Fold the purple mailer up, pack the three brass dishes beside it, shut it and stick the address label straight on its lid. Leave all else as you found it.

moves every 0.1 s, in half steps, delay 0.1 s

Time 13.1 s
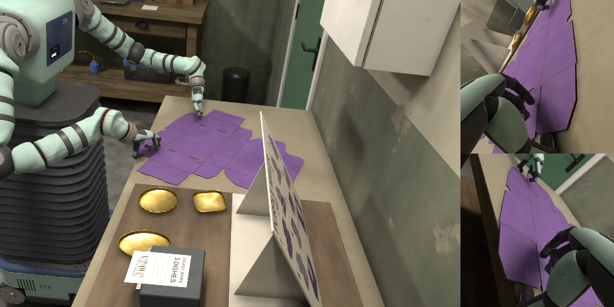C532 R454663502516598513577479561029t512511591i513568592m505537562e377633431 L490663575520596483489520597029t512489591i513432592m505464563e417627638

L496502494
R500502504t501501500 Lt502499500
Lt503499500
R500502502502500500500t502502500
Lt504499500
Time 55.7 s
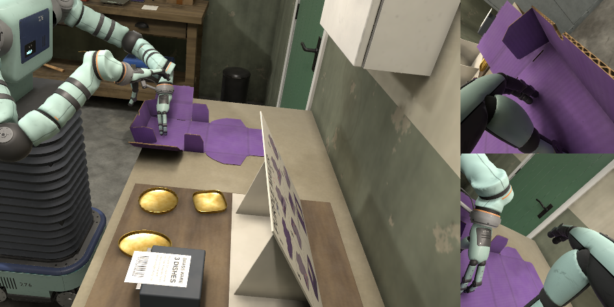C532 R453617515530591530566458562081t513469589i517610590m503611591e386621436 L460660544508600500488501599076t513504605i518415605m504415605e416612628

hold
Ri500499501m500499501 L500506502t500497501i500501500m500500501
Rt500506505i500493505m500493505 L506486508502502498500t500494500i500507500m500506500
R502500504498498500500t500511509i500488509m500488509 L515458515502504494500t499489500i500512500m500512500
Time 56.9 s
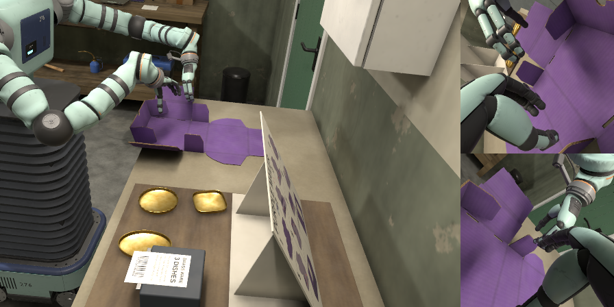C532 R468634532528596504527488596081t513482599i517592602m504594603e407616457 L486635564523597499501501600027t512481605i518441605m504441605e421598631

R519590513480474495500t500506503i500499501m500498501 L537562514502500498500t501496499i500505499m500503499
R516588507494492498500t500501501i500501500m500501500 L510556504t500499500i500502500m500502500
R512570505t500501500i500502499m500500501 L498532498t500496500i500505500m500505500
R508550504t500506502i500497501m500498500 Lt500497500
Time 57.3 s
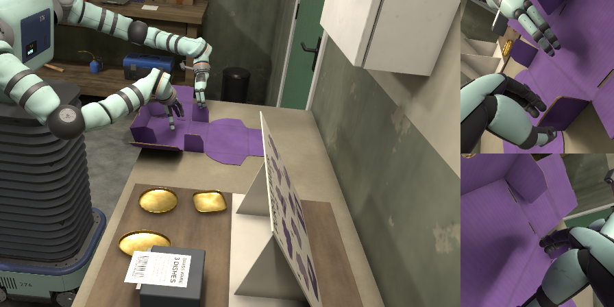C532 R473652534530595497511500599081t513484600i517593602m504593603e407619463 L493647567524597499502501600022t513478604i518445605m504443605e422602626

R502534502t500501501i500501500m500501500 Lt500496500i500504500m500505500
R498524502 Lt500496500i500505500m500505500
R498520500 L498498500t500496500i500505500m500505500
R498518498 Lt500496500i500505500m500505500
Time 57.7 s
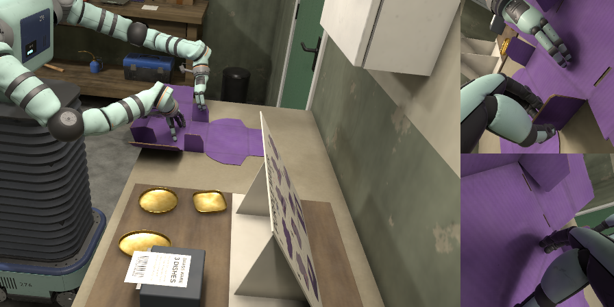C532 R474661535530595497511500599081t513486601i517594602m504594603e406623466 L493648567524597499501500600014t513475604i518448605m504448605e422602625

R498516498i501499500 Lt500496500i500505500m500505500
Rt501500499i502499500 Lt500496500i500505500m500505500
Lt500496500i500505500m500505500
Rt503500500i503499501m501500500 Lt500496500i500504500m500504500
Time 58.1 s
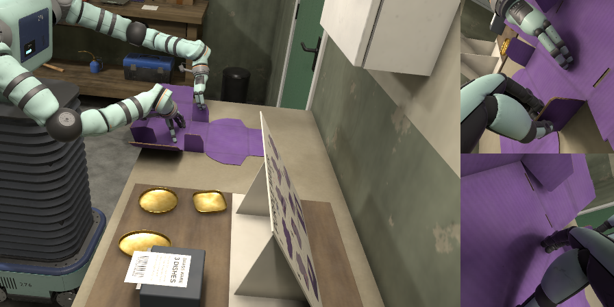C532 R474662535531595497511499599081t511484600i515595601m503595603e405623466 L493648567524597499501500600003t513470604i518455606m504455606e422602625

Ri504499501 Lt500497499i500502499m500501499
Rt502502501i503499500m501498500 Lt500491497i499506497m500502498
Rt502507503i502496502m501497501 L498498500500500498500t501485494i499509495m500504497
L492496498500500494500t502483493i499509495
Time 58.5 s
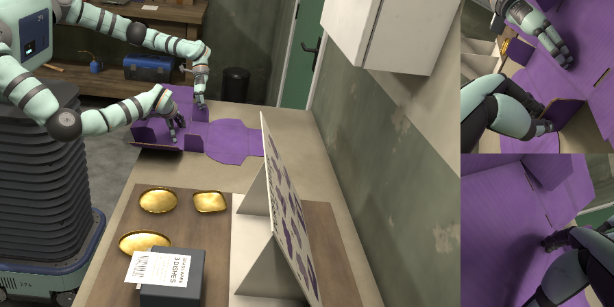C532 R474662535531595498511499599081t511484600i516595600m503595603e405623466 L493648567525597499501500600000t513470605i518458605m504457605e422603625

Rt502508503 L486492499499500488500t502482493i499510495m500505498
Rt502507502 L478490499499500482500
Rt502506502i502497501m501498500 L468490498499500476500i498511496m500506498
Rt502504502 L462490498499502472500
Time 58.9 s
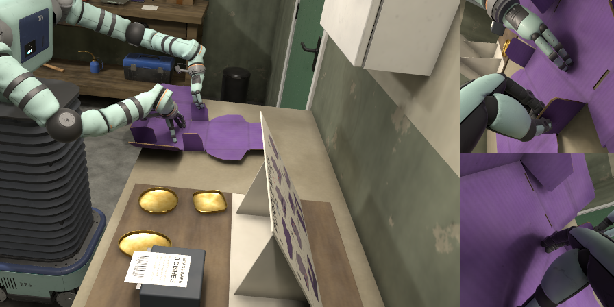C532 R474662535531595498511499599081t511484600i516595601m503595603e405623466 L490647567533594499501500600000t512468604i519457605m503457605e419604631

Rt502503502i502498501m501499500 L458494496497502470500
Rt502503501 L456498496497502470500
L454502498499502470500
L454508500498502468500
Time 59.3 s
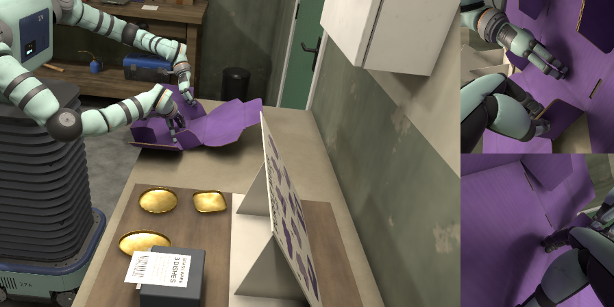C532 R474662535531595498511499599081t511484601i516595601m503594603e405623466 L482645566556583497503502600000t511468604i516457605m503457605e408610643

Rt502502501i502499501 L454514500496502468500
L456520502497502470500
L462522502499502470500
Ri502499500 L468524502499502472500t506484494i500511495
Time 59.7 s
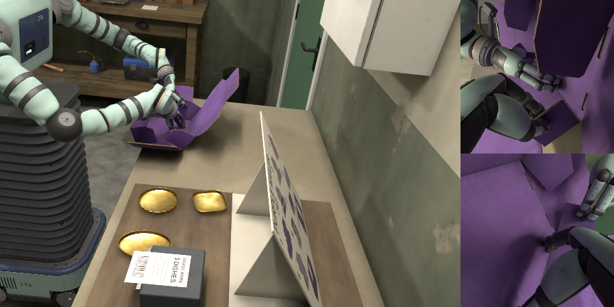C532 R474662535531595498511499599081t511484600i516595601m503595602e405623466 L474647566572569495504503600000t510468604i516457605m503457605e399618648

L474522501499500480500
L480518499500500492500
L488512501
Ri502498501
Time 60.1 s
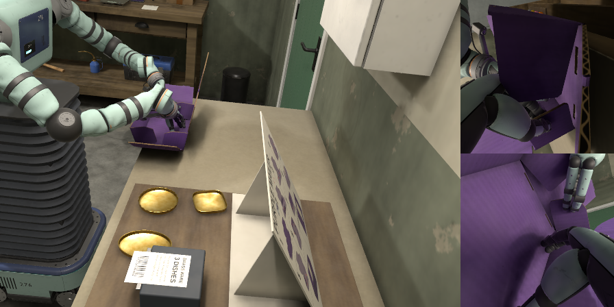C532 R474662535531595498511499599081t511484600i516595601m503594602e405623466 L469651566582557494505503600000t511468604i517458605m503457605e390626648

Rt502503501
hold
Rt502504501i502497501
R498498498t502505502m500499501
R494472498t502506502i502496502m500498501
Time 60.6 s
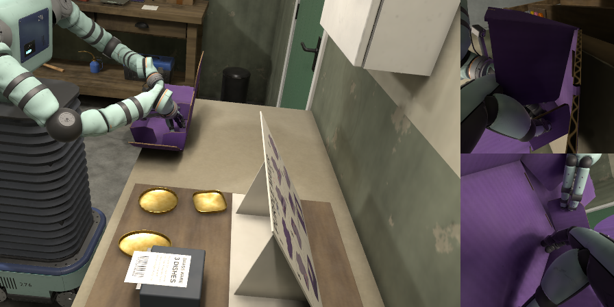C532 R474662535531595497511499599081t511484600i516595600m503595602e405623466 L468652566582557494505503600000t511468604i517458605m503457605e390626648

R482436493t502509503i501494503m500494502
R463406484t501512503i500492503m500493502
R460406460t501513503i500492503
R471426427t500496500i500500501m500498501e487474435
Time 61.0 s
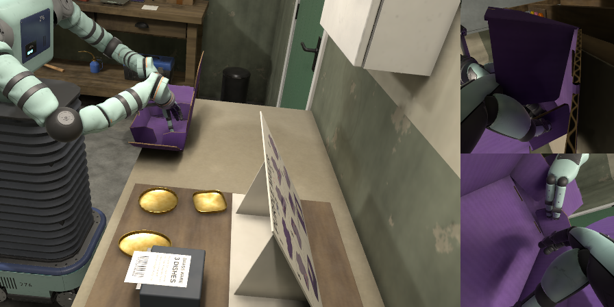C532 R469647533531595497511500599081t513495604i517588604m503589604e406617457 L468652566582557494505503600000t511468604i517458605m503457605e389626649

R477442405504500502500t500497500i500497501m500495500
R479450399510502504500t500499500i500492501m500490501
R481456395518504505500t500507500i500486501m500487500
R483464393528506507500t500512500i500488500m500488500
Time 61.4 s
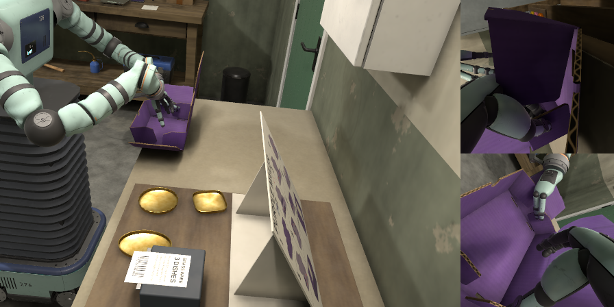C532 R465636515530595500512496599077t513494604i517584605m503584605e400614444 L468652566582557494506503600000t511468604i517458605m503457605e389626649

R487476389536508506500t500512500i500489500m500488500e425514441
R490494384540510506500t500512500i500489500m500488500
R492506384540510508500t500512500i500489500m500488500
R493508384538510506500t500512500i500488500m500488500
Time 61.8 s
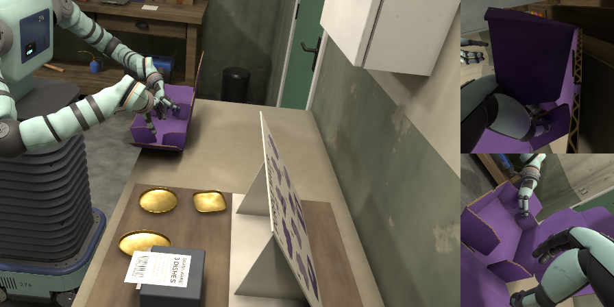C532 R462632492527594523518472594049t513507605i517569606m503569605e385616430 L468652566582557494506503600000t511468604i517458605m503457605e389626649

R493526400534508504500t500511500i500494500m500495500
R497554428528506505500t500508500i500494500m500495500
R498568462518506503500t500504499i500495499m500497499 Lt506483494m501505498
R498562492t500501500i500498500m500498500
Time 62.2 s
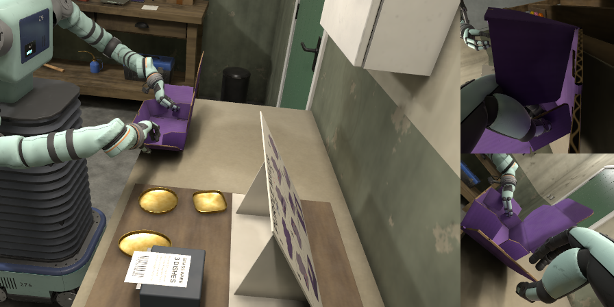C532 R461640470525585547526448581025t513520605i517558606m504558605e374623430 L468652566582557494505503600000t511468604i517458605m503457605e389626649

R499538520t500502500i500498500m500499500
R500508540t500508499i500495499m500498500
R500482548498498502500t500501500i500499500m500499500 L498506502502498500500
R500464546496494502500i500501500m500501500 L496514500504496500500
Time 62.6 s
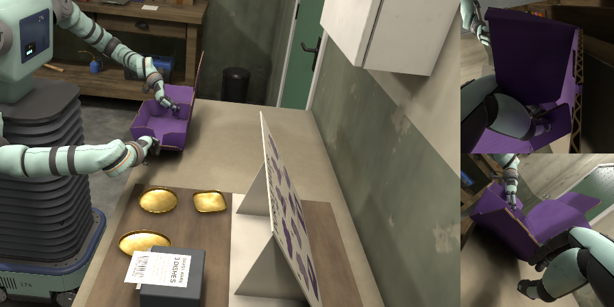C532 R461647475525585547526447581017t513525604i517554605m504556605e375626432 L468652566582557494505503600000t512468604i517458605m504457606e389627648

R502456546492490502500m500501500 L498520500506492504500
R504456552492488502500m500501500 L500526500506490508500
R505460558492488502500m500501500 L506528502508488510500
R507464560492488502500 L510530502511488514500
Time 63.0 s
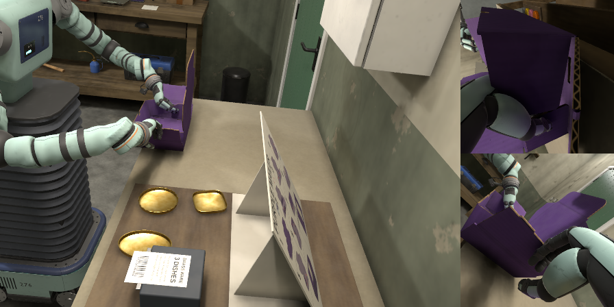C532 R461638486520587544521452585021t513522604i517556605m503556605e382621433 L467654565580560501500499600000t512468604i517458605m504457605e389630644

R507470562492488502500 L510530502509492516500t502483494m500506497
R507478562492488500500 L508528504505496512500
R504486548494490500500m500501501 L504522504500498506500
R501492524
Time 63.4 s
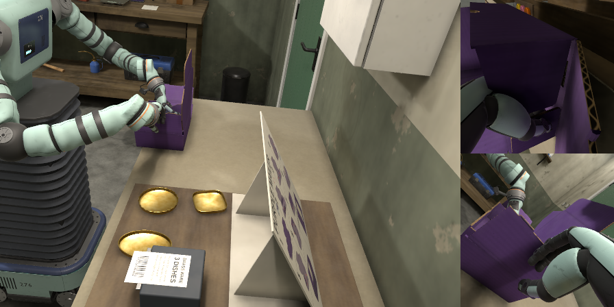C532 R462633498515590541515457589021t513522604i517556605m504556605e388619435 L468658565573568508495494600000t511469605i517459605m503458605e392629642

hold
hold
hold
R502494534494492500500
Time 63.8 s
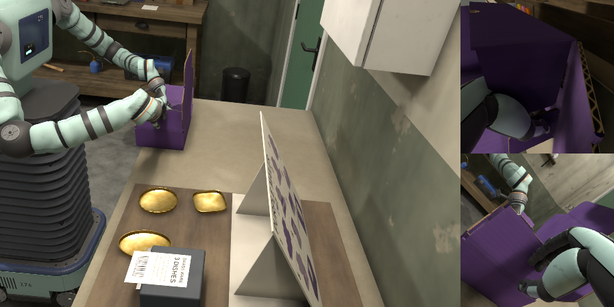C532 R462633500514590540513458590021t513522604i517556605m503556606e390618436 L468658565572569508495494600000t510469605i517459605m503458605e393629642

R505490564488486501500m500501500
R505500564482490503500
R502514552478496503500 L502514506
R502524540468500504500
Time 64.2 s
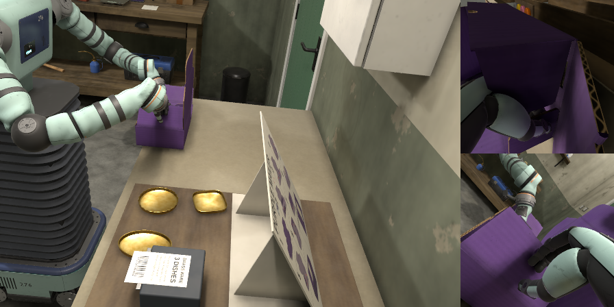C532 R463633511510594531507468594020t513522604i517554605m503555605e397616441 L468658565572569507495494600000t510469605i517459605m503459605e393629642

R501530528458500504500i501503501m500503500
R501530516450500504500i501504501
R500528506446500503500i501504501m500500499
R500526494456500502500m500499500
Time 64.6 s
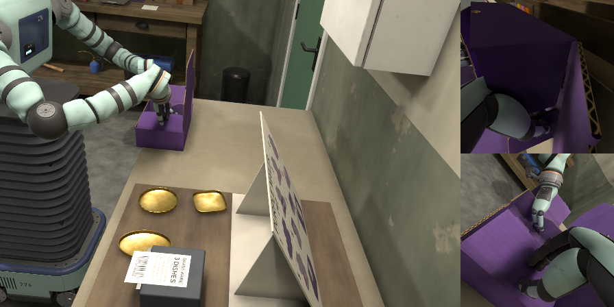C532 R463639515508600499507501600022t513522604i518556605m503558605e405609446 L468658565572569508495494600000t510469605i517459605m503458605e393629642

R499526486474500501500i500502500 L502514504
R499530482498500500500
R499534482520500497500i500498500
R499544486525496483500
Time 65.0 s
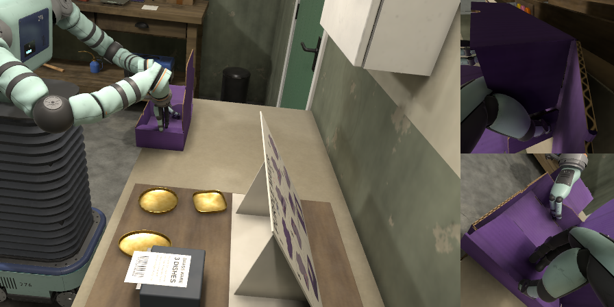C532 R463644513508599487507512599025t512522604i518561606m503557605e408606448 L468658566572569508495494600000t510469605i517459605m503458605e393629642

R502554490521494469500i500495499e441574485
R500544496510496461500m500499501e441566489
R496530500502498460500m500498500e447550490
R494516500498500462500i500497500m500498500e453540490
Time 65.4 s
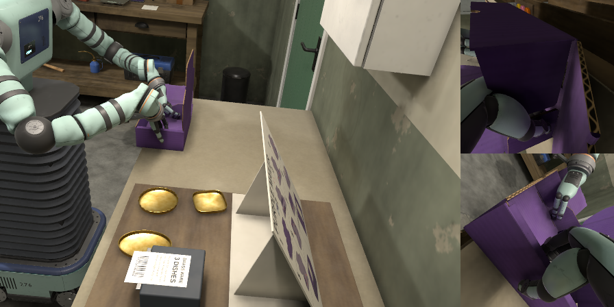C532 R463654512534594500505498600023t513522604i518558605m503557605e394621444 L469658565572569508495494600000t510469605i517459605m503458605e393629642

R496508498498500466500i500497500e460532492
R498502496499500474500e468522496
R498498496499500482500i500497500
hold
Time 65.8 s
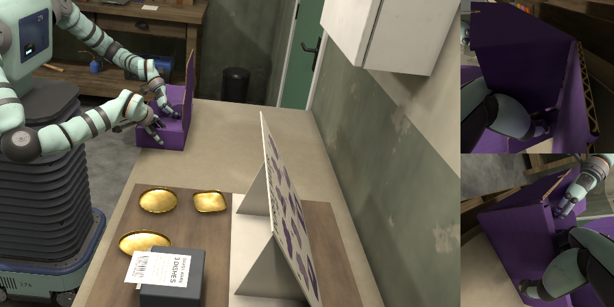C532 R463655512551586499505499600022t513522604i518557606m503557605e388626443 L469658565572569508495494600000t510469605i517459605m503458605e393629642

hold
R502496498
Ri499496499
hold
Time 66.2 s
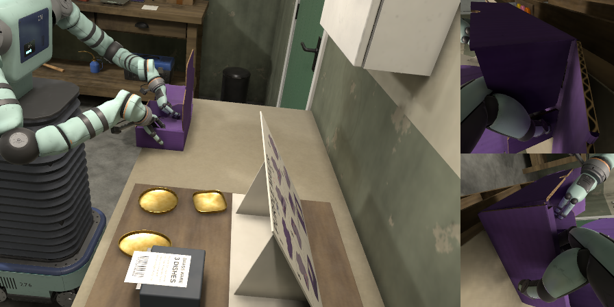C532 R463654511553585499504499600022t513522604i518557606m503557605e387627442 L469658565572569508495494600000t510469605i517459605m503458605e393629642

hold
hold
Ri500496499
R500496498
hold
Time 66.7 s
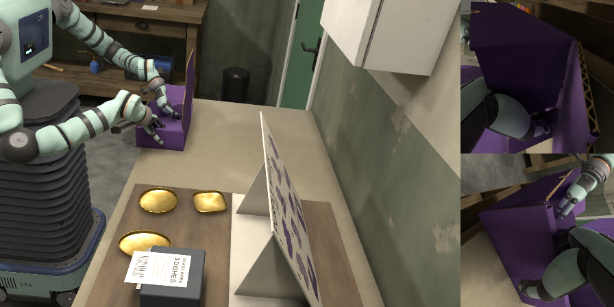C532 R463654511553585499504499600022t513522604i518557606m503556605e387627442 L469658565572569508495494600000t510469605i517459605m503458605e393629642

R500494498
Ri500496498
hold
hold
hold
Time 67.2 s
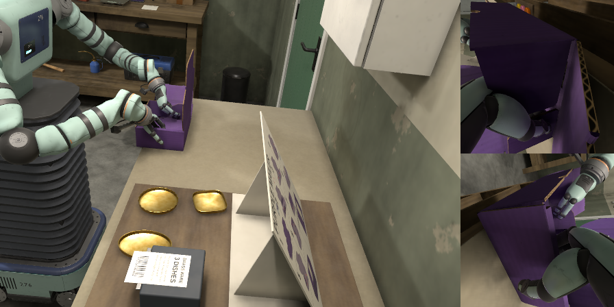C532 R463654511553585499505499600022t513522604i518556605m503556605e387626442 L469658565572569508495494600000t510469605i517459605m503458605e393629642

hold
hold
R500496500
Ri500496500
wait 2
R502496498m500501500
Ri499497499
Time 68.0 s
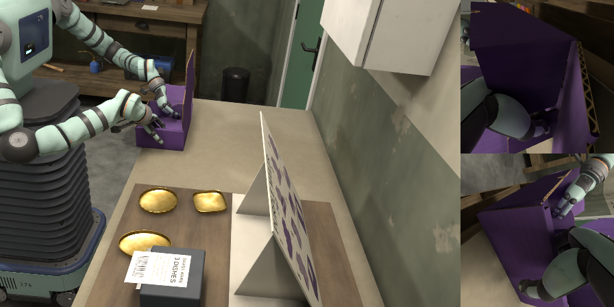C532 R463654511553585499504499600022t513522604i518556605m503557605e387626442 L469658565572569508495494600000t510469605i517459605m503458605e393629642

hold
R500498500
Rm500499500
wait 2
R500496500
hold
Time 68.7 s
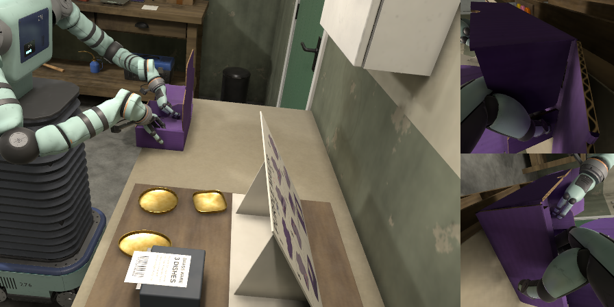C532 R463654511553585499505499600022t513522604i517556605m503556605e387626442 L469658565572569508495494600000t510469605i517459605m503458605e393629642

R500496498i500497500
hold
hold
Ri501496499
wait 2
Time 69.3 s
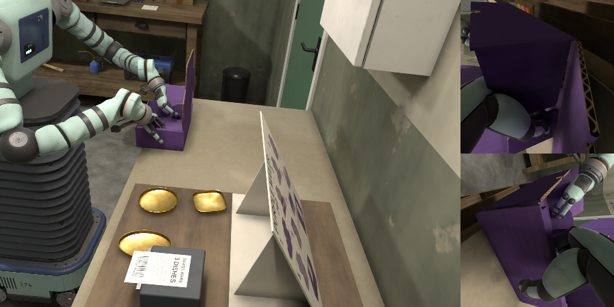C532 R463653511553585499504499600022t513522604i518557606m503557606e387626442 L469658565572569508495494600000t510469605i517459605m503458605e393629642

R500498500
hold
R500498500
R500496500i499496499
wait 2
